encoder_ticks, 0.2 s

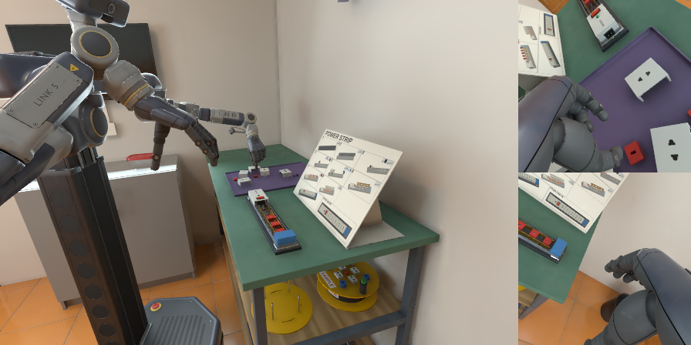R joints 85 81 -42 134 94 -100 35, 322 -260 313, 0 0 -100, 98 17 0, 96, tips 15 -12 123, 21 106 124, 4 106 125, -13 107 122, -28 104 102. L joints 75 80 -99 57 125 -80 -99, 443 449 76, 1 0 -100, -26 97 -1, 21, tips 15 -22 124, 15 -72 126, 7 -43 74, -10 -40 66, -21 -39 59. Torso joints 560. Base. Camera 484 -765 454, -2 95 -33, 100 0 -6
3014,2971,1566,3575,3122,905,2447,96,15,-12,123,21,106,124,4,106,125,-13,107,122,-28,104,102,2899,2958,917,2702,3465,1141,919,21,15,-22,124,15,-72,126,7,-43,74,-10,-40,66,-21,-39,59,560,0,0,2048

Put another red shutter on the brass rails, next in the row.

3013,2973,1568,3574,3124,905,2448,96,15,-12,123,21,106,124,4,106,125,-13,107,122,-28,104,102,2888,2948,908,2647,3468,1128,876,22,15,-22,124,15,-72,126,7,-43,74,-10,-40,66,-21,-39,59,558,0,0,2048
